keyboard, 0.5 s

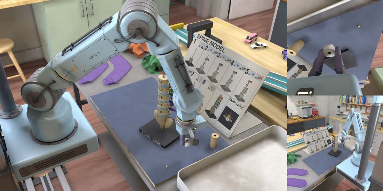R 132 775 799, 0 100 0, -91 0 -42, 27. Base. Camera 871, -1 58 82, 100 2 0

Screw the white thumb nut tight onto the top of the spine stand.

> a21 r114 w33 q22 x27
